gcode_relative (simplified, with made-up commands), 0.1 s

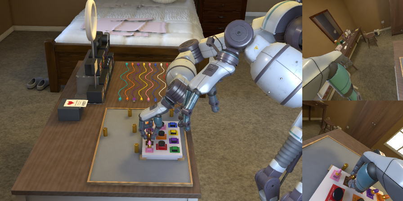R 721 -203 73, 1 -1 -100, 90 -44 1, 3, tips 21 43 153, 24 77 155, 9 56 79. L 749 258 432, 0 0 -100, -94 -34 0, 119, tips 22 14 152, 30 -130 154, 6 -130 154. Camera 1245 1068 962, -34 -82 -46, -93 38 2

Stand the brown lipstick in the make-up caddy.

T1 G91 G1 X-1.0 Y0.9 Z-1.7 A0.0 B-0.3 C0.0 S0.0
